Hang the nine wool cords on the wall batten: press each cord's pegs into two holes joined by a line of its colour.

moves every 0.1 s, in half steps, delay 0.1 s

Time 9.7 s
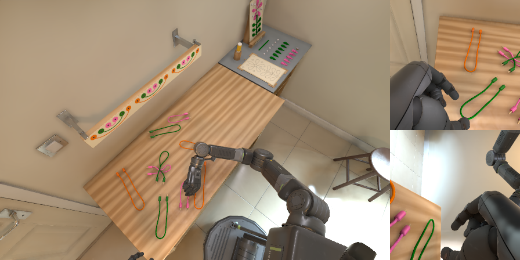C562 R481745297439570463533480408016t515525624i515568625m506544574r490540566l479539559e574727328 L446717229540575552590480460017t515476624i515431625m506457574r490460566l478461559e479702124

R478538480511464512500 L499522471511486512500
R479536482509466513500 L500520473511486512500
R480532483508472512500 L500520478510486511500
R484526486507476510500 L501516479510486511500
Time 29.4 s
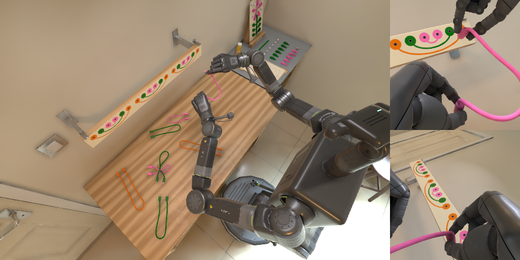C562 R512667418414550507455429445002t513536624i516560626m507545564r490543556l479542551e613712408 L503693404495559581537576447002t516465624i517442625m506455563r490457556l478458551e499710279

R485458523483502515500 L463396506518514534500
R483458524483500515500 L463398506516512535500
R483456524483500515500 L465398507518512536500
R485458523483500515500 L465400507518512536500
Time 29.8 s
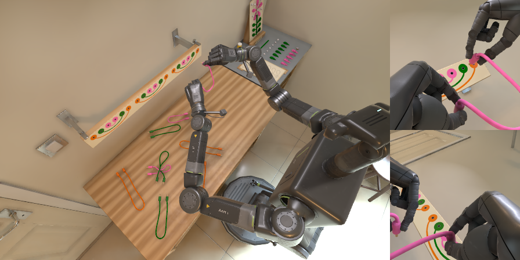C562 R508658423409542502462419455002t513536624i516560626m507545564r490543556l479542551e608709407 L496672406490547588512588454002t516465624i517442625m506455563r490457556l478458551e493696279

R488464520483502515500 L469412505518512534500
R490470516483502515500 L472422503516512535500
R493478513486502512500 L480444501513510529500
R496482509489500510500 L487460500512508523500
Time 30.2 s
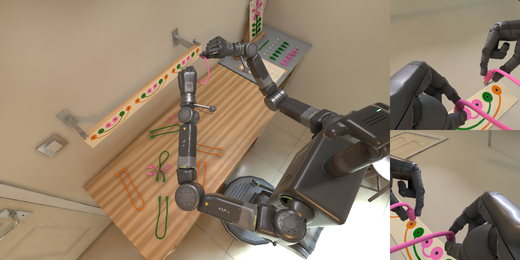C562 R505651428405532497471411465002t513536624i516560626m507545564r490543556l479542551e602707405 L489654408487534593486593465002t516465624i517442625m506455563r490457556l478458551e491683280

L496480500506506512500
R500494500
hold
hold
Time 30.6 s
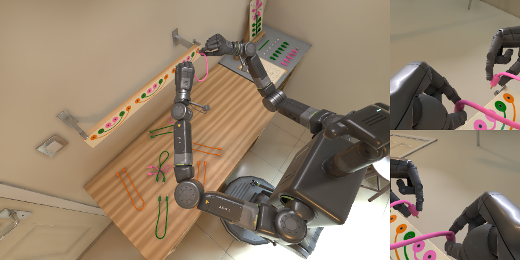C562 R504649429404528496475408470002t513536624i516560626m507545564r490543556l479542551e601707404 L487649409488528595475592470002t516465624i517442625m506455563r490457556l478458551e490679281

hold
hold
hold
R503496496
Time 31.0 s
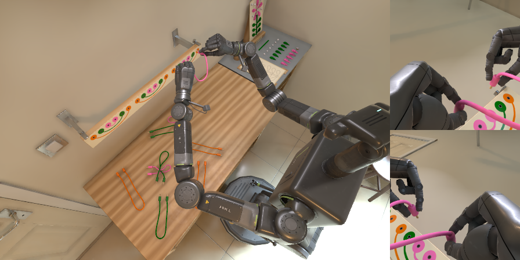C562 R504649429404528496475408470002t513536624i516560626m507545564r490543556l479542551e600707404 L487649409488528595475592470002t516465624i517442625m506455563r490457556l478458551e491680281

hold
hold
Rt503508498i502491497
hold
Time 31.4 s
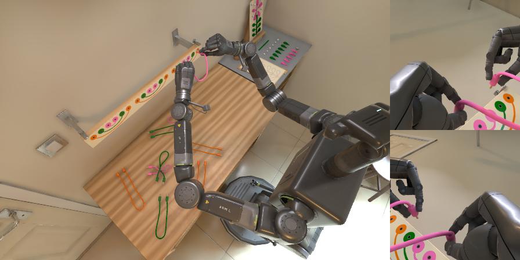C562 R504649429404528496475408470002t513536624i516560626m507545564r490543556l479542551e601707404 L487649409488528595475592470002t516465624i517442625m506455563r490457556l478458551e491680281

R500500496 L502498499
R494508489501502502500 L507506505
R488518481 L511518512
R481530476501504502500 L516530521501498502500
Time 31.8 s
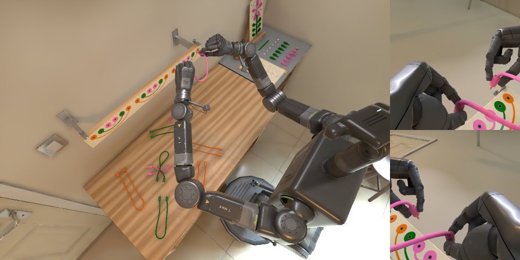C562 R504649429404527497475408470002t514535624i516559626m507545564r490543556l479542551e600708404 L487649409488528595475592470002t516465624i517442625m506455563r490457556l478458551e491680282

R475536474502506504500 L517534529
R472532481502506504500 L511530530
R472524490502504504500 L503522528
R478512500503504501500 L494510519502498499500
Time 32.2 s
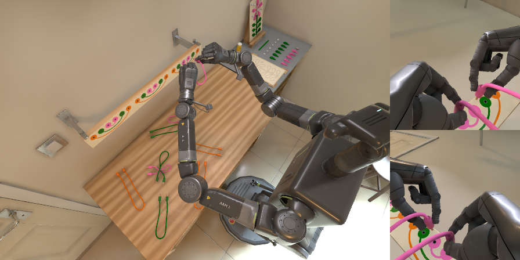C562 R499656425403526500476408470002t514535624i516559626m507545564r490543556l479542551e599714399 L490656415487528595475592470002t516465624i517442625m506455563r490457556l478458551e494686287

R485502506503504501500 L490502512
R493496504 L493498504
hold
hold
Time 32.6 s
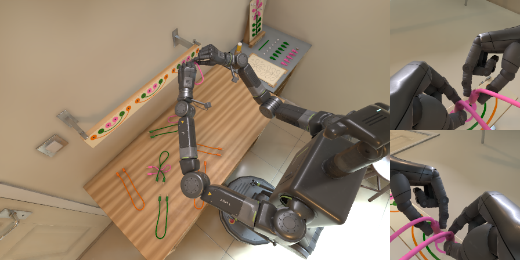C562 R495658426403525503476408469002t514535624i516559626m507545564r490543556l479542551e597713398 L488658418486527595475592470002t516465624i517442625m506455563r490457556l478458551e496687291

hold
hold
hold
L503498496
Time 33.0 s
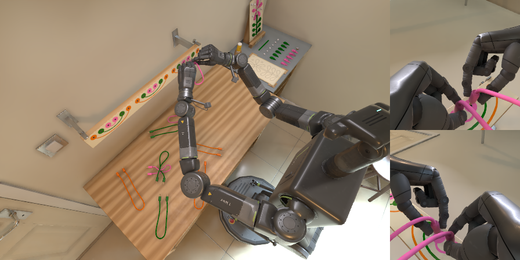C562 R495658426403525503476408469002t514535624i516559626m507545564r490543556l479542551e597713398 L488658418487527595475592470002t516465624i517442625m506455563r490457556l478458551e496687291

hold
hold
hold
hold
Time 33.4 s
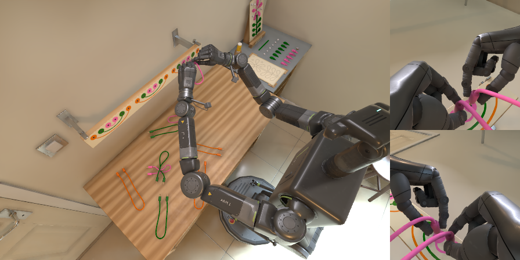C562 R495658426403525503476408469002t514535624i516559626m507545564r490543556l479542551e597713398 L488658418486527595475592470002t516465624i517442625m506455563r490457556l478458551e496687291

R500498500 L500496500
R497498504 L496496502
R496498505 L497496504
R495498503 L496498505
R496496502 L496498502
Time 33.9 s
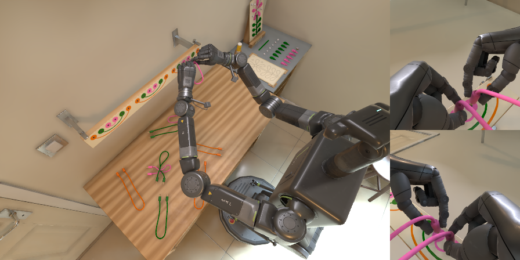C562 R495658427403525502476408469002t514535624i516559626m507545564r490543556l479542551e596713398 L488657419486527595475592470002t516465624i517442625m506455563r490457556l478458551e496686292

R496496500 L496498500
L497498499
hold
Rt500509497
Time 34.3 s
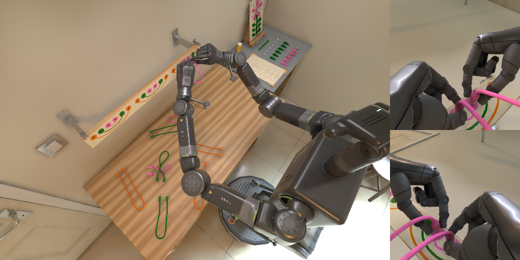C562 R494658427403525503476408469002t515535624i516559626m507545564r490543556l479542551e595712398 L487658420487527595475592470002t516465624i517442625m506455563r490457556l478458551e496686293

hold
hold
R500498500t501512496i501489496 Lt503479492i503521491
Rt502513496i501488496m500500499 L499498498t503475490i504525489
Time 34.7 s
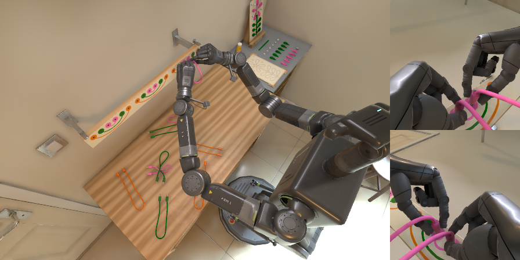C562 R494658427403525503476408469002t514535624i516559626m507545564r490543556l479542551e595712398 L487658420487527595475592470002t516465624i517442625m506455563r490457556l478458551e496686293

R498498501 L496500500
R495500503 L495500503
R492502506 L491502505
R490502507t502515495i503485495 L488504506
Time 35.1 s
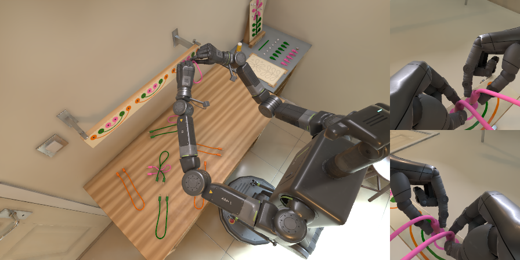C562 R494658428403525503476408469001t514535624i516559625m507545563r490543556l479542551e595711398 L487658420487527595475592471001t516465624i516443625m506455563r490457556l478458551e497686293

R488502508t502518494i503483494 L484504508
R488504508t502520492i503480492 L482504509
R490504507t503523491i503478491
Rt503525489i505476489
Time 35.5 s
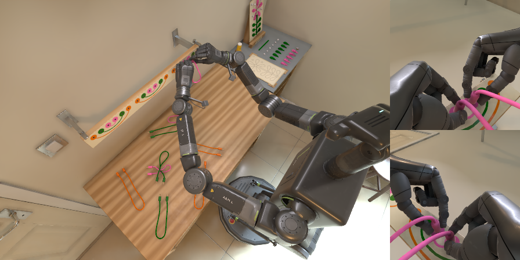C562 R493658429403524502476408469001t514536624i516559625m507545563r490543556l479542551e593710398 L486658421487527596475592471001t517465624i516442625m506455563r490457556l478458551e497685295

Rt503526489i505474488
hold
hold
hold
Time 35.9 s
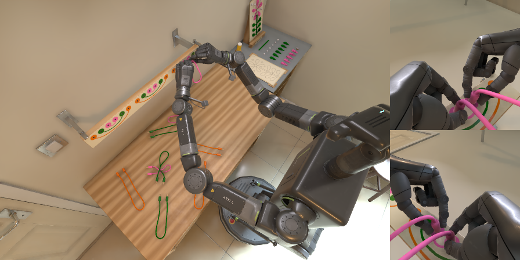C562 R492658429403524502476408469000t514536624i516558625m507545563r490543556l479542551e593710398 L486658421487527596475592471001t517465624i516442625m506455563r490457556l478458551e498685295

hold
R495502503t502518493i503482493 L490504503t501482494i503518493
R496500502t501505498i501494498 L494502501t500495498i501505498
R497498499t500499500i500501500 L495500498t500501500i500499500
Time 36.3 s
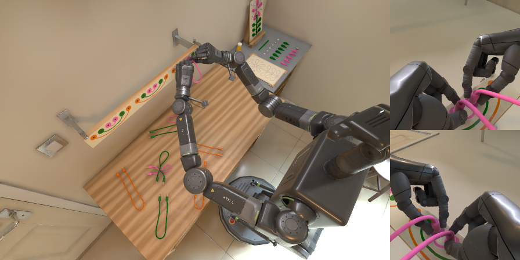C562 R493658429403524502476408469001t514536624i516558626m507545563r490543556l479542551e593710398 L486658421487527596475592471001t517465624i516442625m506455563r490457556l478458551e498685295

R500498496t500499500i499501500 L500498496t500501500i500499500
R512498485t499499500i499502500 L513496486t500502500i500499500
R528496472t500498500i500502500 L531496473t500503500i500499500
R542494460t500497500i500503500 L544496459t500503500i500498500
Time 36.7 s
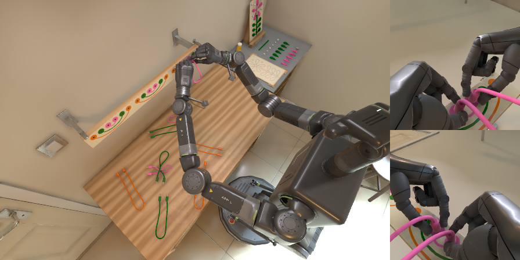C562 R493658429403525503475408469004t514534624i516561626m507545563r490543556l479542551e594711398 L486658421486527595476592470005t517467624i516439626m506455563r490457556l478458551e497685293

R548498457 L548500453i499498499
R539508471497496499500i499501500m500501503r500499504l500499503 L532508461m500501503r500502502l500501502
R524518490496492497500t501499500m500499507 L511520474500502500500t499501500m500500504r500501504l500501503
R506518508495490496500m500499504r500497504l501497504 L493520490500504500500i500499500m500503506r500502507l501502506
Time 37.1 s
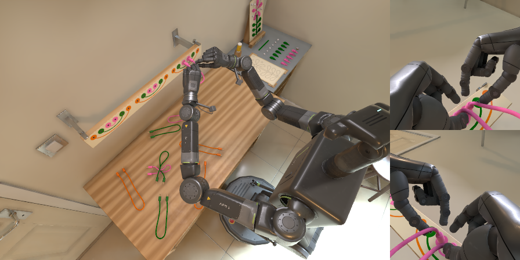C562 R501659422403525502475408469008t514531624i516564626m507545563r490542557l478541552e601718397 L494659413486527595475592470008t517469624i515438625m506456563r490457556l478459551e494691286

R496512513497492495500m500499506r500499505l500499504 L487514500m500500507
R489502513m499499505r500499505l500499504 L484506508t499500500m500500505r500500504l500500503
R486498512500498500500r500500504 L485500510m500499504r500500502l500500502
R485498510m500500502 L486496512r500500502
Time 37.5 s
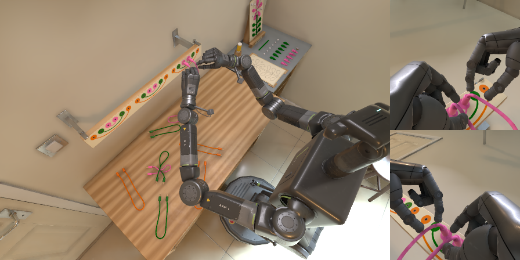C562 R501662424404528497474408470008t515531624i515564626m507544571r490540563l478539557e601717398 L491662413488527595475592471008t516470624i515436625m506457571r490459563l478460557e494692285

R485498510m500500502r500500501l501500501 L486496512m500500502
R487498509r500500501l501500501 L488496511t500499500m500500502r500501502l501501502
R488494508 L488496508t500494498i500503499m500499500r500501500l501500501
R487498509 L485500510t499500500i499497501m500500501r500501501
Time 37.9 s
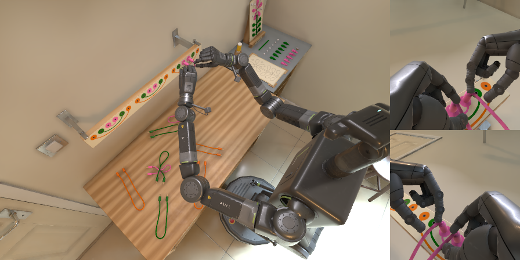C562 R498662426404527496475408470007t515531624i515562625m506543574r490540566l479539559e598714398 L489662415488527596474592471007t515470624i516439624m506457573r490459565l478461559e495690288

R484502513i499503500 L480502513t500497500i499499501
R481504516i499505500 L476506515497498499500t501494499i500502500m500500498r500499498l500500498
R481506519i499507501 L473508517t502487496i501506498m500500497r500500497
R481506519i498509502 L470512516t501492498i500503500m500500497l501500497
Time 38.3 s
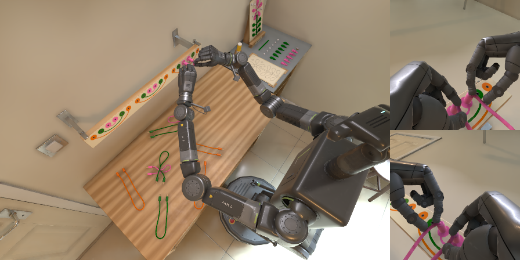C562 R497661427404527495476408469005t515531624i516558624m506543574r490540566l479539559e596712398 L489661416489526596474592472001t515466624i517444623m506457574r490460565l479461559e496689290

R481508519 L470514516t499508502i497489504m500500502r500500502l500500502
Rt500501500 Li497486505m500500502r500500502l500500502
Rt500506498i499500500m500500499r500500499l500500499 Li496484504m500500502
Rt501511497i500495499m500500497r500500497l500500497 Li496484503m500500501r500500501l500500501
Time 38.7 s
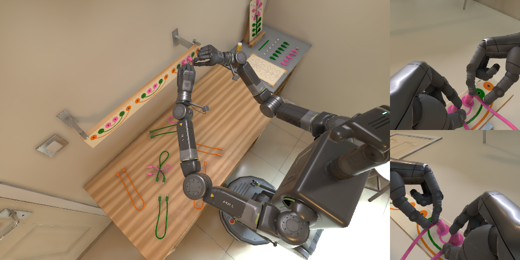C562 R496661428404527495476408469006t515531624i516560624m506543574r490540566l479539559e595710398 L488661416489526596474592472000t515466624i517445623m506457573r490460565l479461559e496688291

Rt501512497i500493498 Li495483503
Rt501509497i500493498m500500497r500500497 Li495484503
R488512515t500505499i500495499m500500497r500500497l501501498 Li496485503
Rt500500501i500499500m500500497l501501498 Li496484502
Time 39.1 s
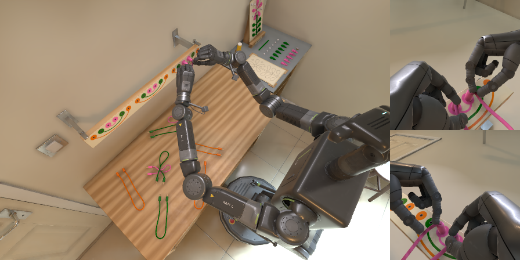C562 R495660427404526495476408469000t516542621i517556623m506543571r490540563l479539557e594710398 L487661416489526596474592472006t515469625i516440625m506457574r490460566l479461560e496688291

Rt499496502i499501501m500500497r500500497l501501498 L498508501i496484502
Ri499502502m500500497r500500497l500500498 L525508478i496484502
Rt500496502i499503502m500500497r500501498l500501498 L542506464i496485502
Rt500496501i499504502m500500499r500502500l500501500 L548500462i499499500
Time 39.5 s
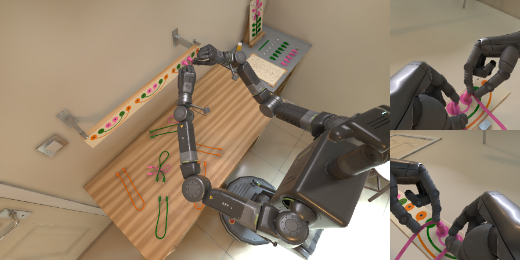C562 R495660427404526495477408469000t516541622i517556623m506544568r490540560l479540554e594710398 L489662414488527595474592471012t515470625i514429627m506457574r490460566l479461560e495690288

Rm500500501r500501501l500500502 L533500472i501510499
Rm500500503r500500502 L512502489i502512498
Rm500500503r499499503l500499502
Rm500500503l500499502
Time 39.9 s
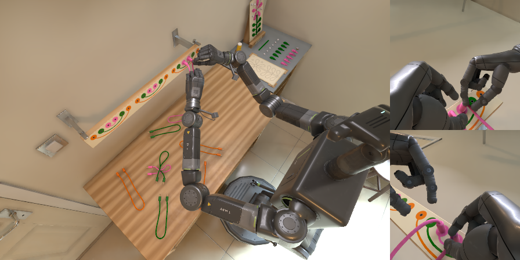C562 R496661428404526495476408469000t516537623i517557624m506544568r491541560l479540555e595710398 L497662408488527595475592470010t515470625i515433626m506457574r490460566l479461560e494695282

Rt499499501r500500502
Ri498504502m500500502l501500502
Rr500500501
Rr500500501 L494502505
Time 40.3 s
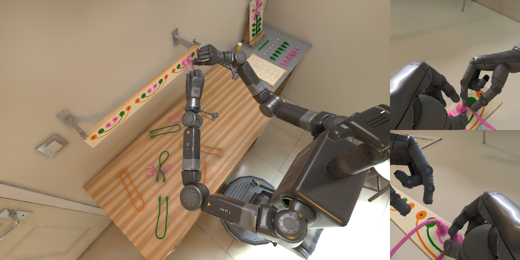C562 R496661428404526495476408469000t515536624i517557624m506543571r490541563l478540557e595710398 L497662408488527595475592470009t515470625i515436625m506457574r490460566l479461560e494695282

Rm500500501 L490504507
Ri498503501r500500501 L489506510
hold
hold
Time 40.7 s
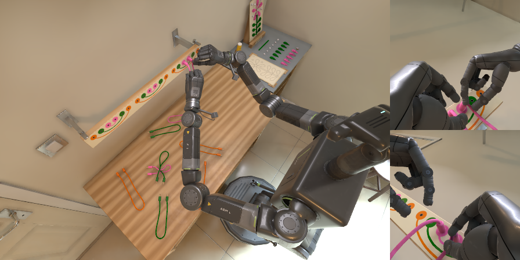C562 R496661428404526495476408469000t515536624i517557624m506543572r490541564l479540558e595711398 L496662409488527595475592470008t515470625i515436625m506457574r490460566l479461560e494694283

hold
hold
hold
hold
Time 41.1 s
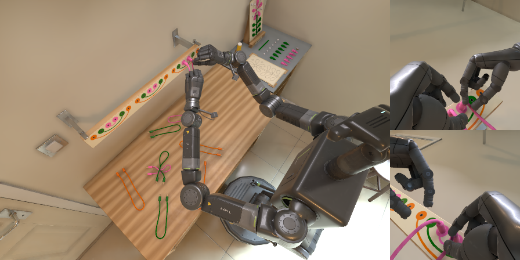C562 R496661428404526495477408469000t515536624i517556624m506543572r490541564l479540558e595711398 L496662409488527595474592470008t515470625i515436625m506457574r490460566l479461560e494694283

L489506501500500496500
L478516491497496486500
L458530476494492471500
L440546459491488457500
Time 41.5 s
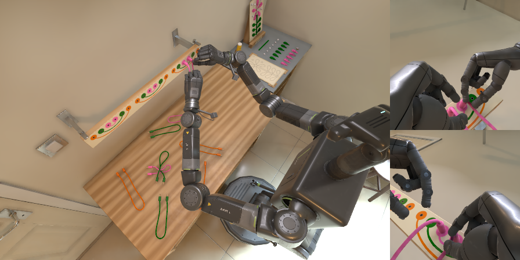C562 R496661428404526495477408469000t515536624i517557624m506543572r490541564l479540558e595710398 L495664408488528595478593470008t515470625i515436625m506457574r490460566l479461560e494696282

L426566439488484443500
L421586422485480431500
L422604403480478422500e510566407
L436614389475480421500e515562395
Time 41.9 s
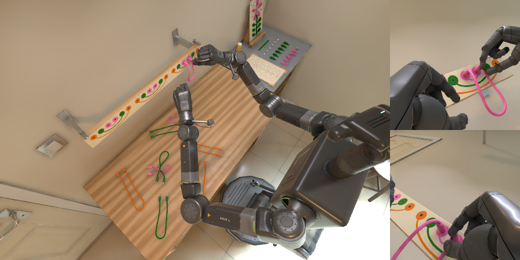C562 R496661428404526495477408469000t515536624i517556624m506543572r490541564l479540558e595710398 L482676396491539592517591463008t515470625i515436625m506457574r490460566l479461560e494706270

L452622376472480420500e522554387
L477620372469482424500e528542384
L499616372467486427500e530528388
L520606377464490435500e531516394
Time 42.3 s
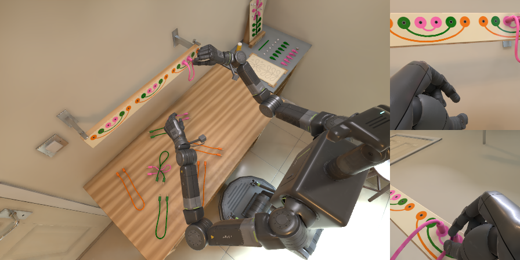C562 R496661427404526495476408469000t515536624i517556624m506543572r490541564l479540558e595711398 L474700370505556583566560455008t515470625i515436625m506457574r490460566l479461560e499717248

L535592385464492444500e529506404
L544572398466494452500e526496416
L544556416469498462500e521492433
L537540440477500474500e515490451
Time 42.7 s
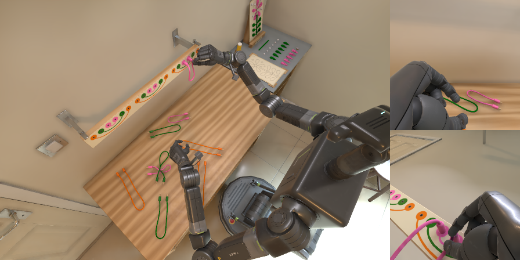C562 R496661427404526495476408469000t515536624i517556624m506543572r490541564l479540558e595710398 L481719345525567570586518452008t515470625i515436625m506457574r490460566l479461560e505719228

L526526464485500483500e508492469
L512512485491500491500e503494485
hold
hold
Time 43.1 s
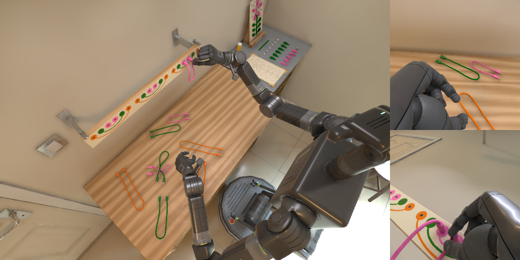C562 R496661427404526495476408469000t515536624i517556624m506543572r490541564l479540558e595710398 L488725335534570562587501451008t515470625i515436625m506457574r490460566l479461560e508718221

hold
hold
hold
hold
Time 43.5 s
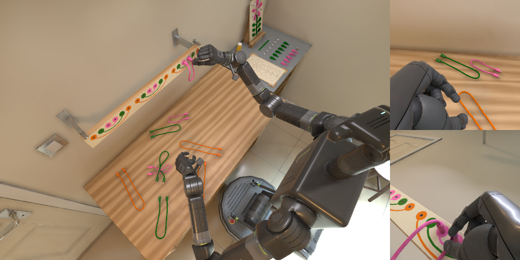C562 R496661427404526495476408469000t515536624i517556624m506543572r490541564l479540558e595710398 L488725335535571562587500451008t515470625i515436625m506457574r490460566l479461560e508718221

L499500507
hold
hold
hold
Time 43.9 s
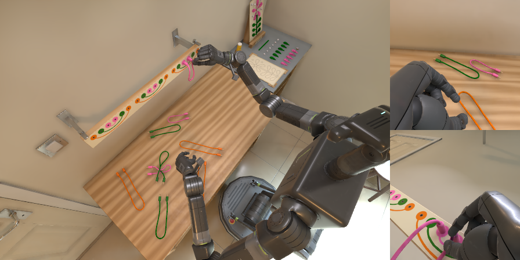C562 R496661427404526495476408469000t515536624i517556624m506543572r490541564l479540558e595710398 L488725335535571562587500451008t515470625i515436625m506457574r490460566l479461560e508718221

hold
R494504505 Lt500504500i500497500
R504496495t500497500i498506502m500500501r500500501l500499501 Lt500506500i500495500
R523492488t500492500i498510501m500500502
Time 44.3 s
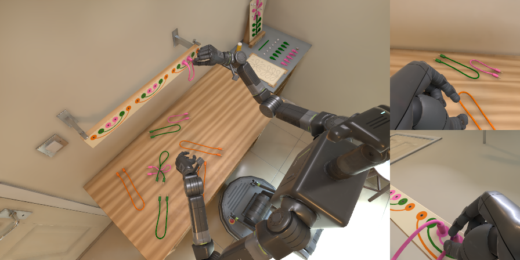C562 R496660427404527495476408469000t515536624i517556624m506543572r490541564l479540558e595711398 L488725336535571562587500451011t515471625i515435625m506457574r490460566l479461560e508718221

R544494481501502497500t500490500i498512501r500500502l500500501
R567498468505504488500t500492500i499511501l500500501e567528521 L502498499
R576508451509508478500i500505500
R567530443512510471500
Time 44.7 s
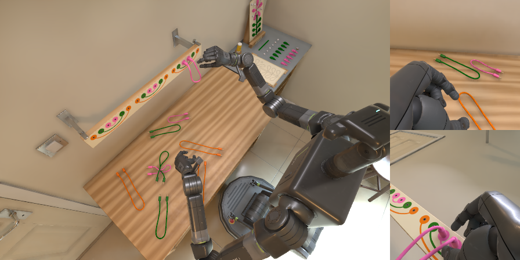C562 R505661423405533499470410468015t515526624i515568625m506543574r490540566l479539559e603716400 L487725336535571562587500451017t515475625i515431625m506457574r490460566l479461560e508718221

R546554440515512468500
R524572442513514464500
R511578443511516465500
R505580444511516465500
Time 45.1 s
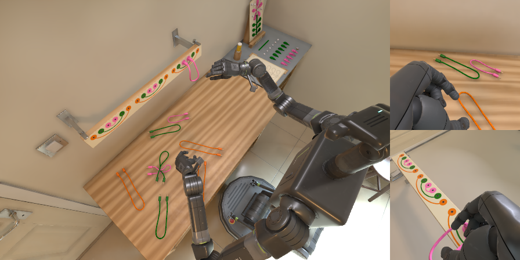C562 R514673412416553511447423464016t515525624i515569625m506543574r490540566l479539560e618719404 L488725336535571562587500451017t515475625i515431625m506457574r490460566l479461560e508718221

R503580444511518465500e502518487
R499580446509520466500e489522479
R496582445508524469500
R496584448511526469500
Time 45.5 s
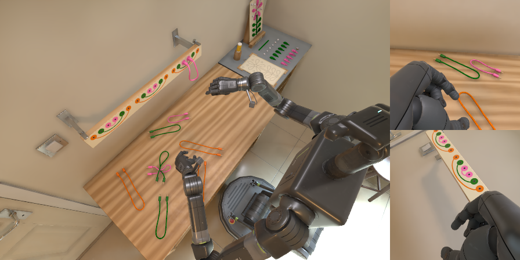C562 R514690401433569526426441467016t515525624i515569625m506543574r490540566l479539560e620723402 L488725336535571562587500451017t515475625i515431625m506457574r490460566l479461560e508718221

R496584448511526469500
R494582449510528472500
R494584449511530474500
R494584449512530476500
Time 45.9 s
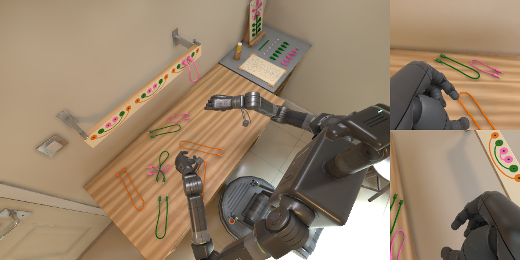C562 R514708391454578542411459479016t515525624i515569625m506543574r490540566l479539560e615729395 L488725336535571562587500451017t515475625i515431625m506457574r490460566l479461560e508718221

R494584449515530477500 L502498499500502500500
R491586448515530477500e461518455
R492586450516532478500e460508462
R491586453518532479500e460510458
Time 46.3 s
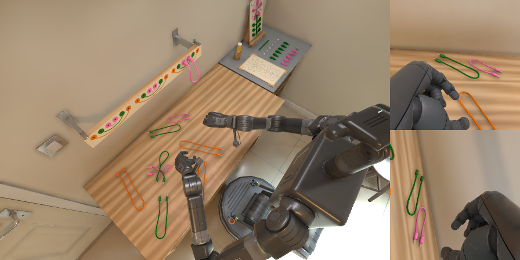C562 R513726381478579557403476496016t515525624i515569625m506543574r490540566l479539560e608734385 L488725336535571561587500450017t515475625i515431625m506457574r490460566l479461560e508717221

R493588452518530479500e459514442
R492588450518530479500e459516434
R493586452519528481500e460512431
R493578456517524485500e462504443
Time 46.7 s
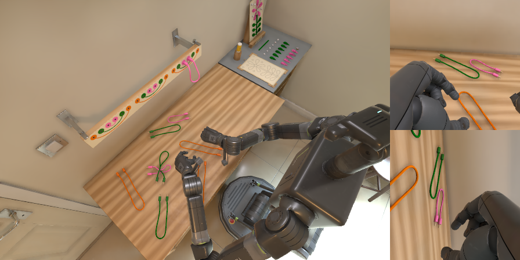C562 R512744372503572569402489515016t515525624i515569625m506543574r490540566l479539560e600736374 L487725336535571561587500450017t515475625i515431625m506457574r490460566l479461560e508718221

R494566463513520486500e464492465
R498546474e472488485
R501532484e487492496
R503516494500500500500e496496500
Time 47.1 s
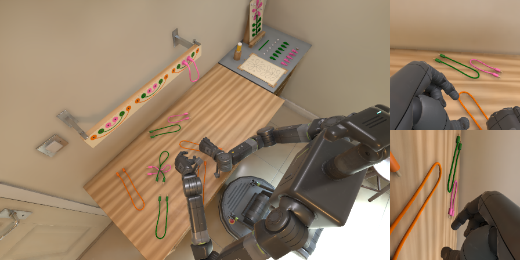C562 R512756365516565574403495525016t515525624i515569625m506543574r490540566l479539560e593736366 L487725336535571561587500450017t515475625i515431625m506457574r490460566l479461560e508718221

R502504499
hold
hold
hold
hold
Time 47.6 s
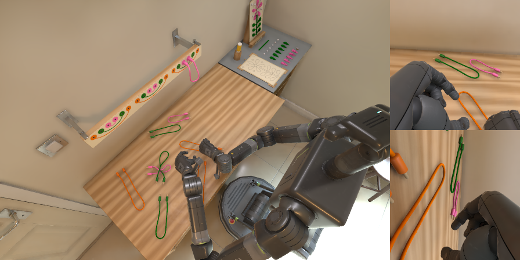C562 R511757364516565574403495525016t515525624i515569625m506543574r490540566l479539560e592735366 L488725336535571561587500450017t515475625i515431625m506457574r490460566l479461560e508718221

hold
R504500503 L504496500
R503500505 L508494498
hold
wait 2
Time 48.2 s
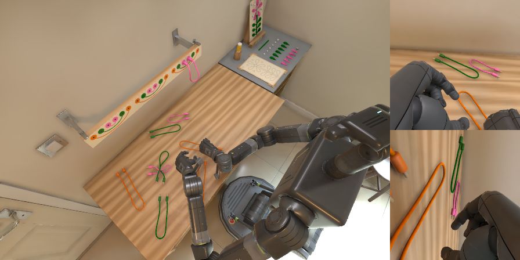C562 R512757365516565574403495525016t515525624i515569625m506543574r490540566l479539560e593735366 L488725335535571561587500450017t515475625i515431625m506457574r490460566l479461560e508717221

B500501501
B501508505
B502521511
L497500495 B502534518
